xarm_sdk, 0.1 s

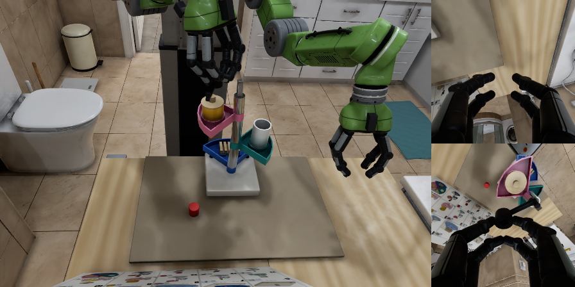R 489 39 1208, 19 24 -95, -68 73 5, 25, tips 18 -19 147, 18 22 147, -18 6 142, -18 -5 142. L 582 340 1048, 33 9 -94, 21 96 17, 29, tips 18 23 147, 18 -22 146, -18 -22 147, -18 23 147. Base. Camera 985 -21 1497, -72 9 -68, 6 100 7
right.set_servo_cartesian([488.9, 39.4, 1207.8, 177.1, 17.8, -138.0])
right.set_gripper_position(166)
right.move_thumb(18.4, -18.8, 146.6)
right.move_index(18.4, 21.9, 147.1)
right.move_middle(-18.4, 5.7, 141.8)
right.move_ring(-18.4, -5.3, 141.8)
left.set_servo_cartesian([581.7, 340.3, 1047.8, 170.0, 17.1, 164.6])
left.set_gripper_position(194)
left.move_thumb(18.1, 22.6, 146.7)
left.move_index(18.4, -22.2, 146.2)
left.move_middle(-18.4, -22.2, 146.9)
left.move_ring(-18.4, 22.5, 146.9)
base.move(0.0, 0.0, 0.0)

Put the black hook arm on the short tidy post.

right.set_servo_cartesian([460.8, 78.2, 1213.5, 177.1, 19.7, -129.3])
right.set_gripper_position(68)
right.move_thumb(18.4, 1.1, 138.1)
right.move_index(18.4, -8.5, 134.2)
right.move_middle(-18.4, -6.6, 135.5)
right.move_ring(-18.4, 7.6, 134.7)
left.set_servo_cartesian([581.9, 340.3, 1047.7, 170.0, 17.2, 164.6])
left.set_gripper_position(196)
left.move_thumb(18.1, 22.5, 146.7)
left.move_index(18.4, -22.1, 146.3)
left.move_ring(-18.4, 22.6, 146.8)
base.move(0.1, 0.0, 0.0)
